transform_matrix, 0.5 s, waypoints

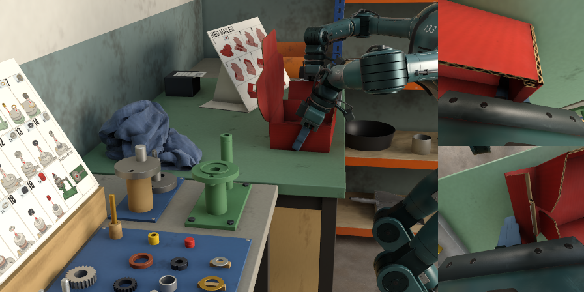R 432 -129 49, 1 19 -98, 3 98 19, 0. L 444 189 18, 43 -1 -90, 2 100 -1, 9. Base. Camera 310 1572 523, 23 -91 -34, -97 -24 -3
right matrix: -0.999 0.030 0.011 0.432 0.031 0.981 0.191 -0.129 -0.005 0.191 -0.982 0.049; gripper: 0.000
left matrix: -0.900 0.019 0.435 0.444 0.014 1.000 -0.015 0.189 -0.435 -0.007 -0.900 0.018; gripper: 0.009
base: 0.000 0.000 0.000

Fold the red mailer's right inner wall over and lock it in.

right matrix: -1.000 0.019 0.021 0.433 0.029 0.786 0.617 -0.102 -0.005 0.618 -0.786 0.074; gripper: 0.013
left matrix: -0.891 0.019 0.453 0.446 0.017 1.000 -0.008 0.190 -0.454 0.001 -0.891 0.008; gripper: 0.005
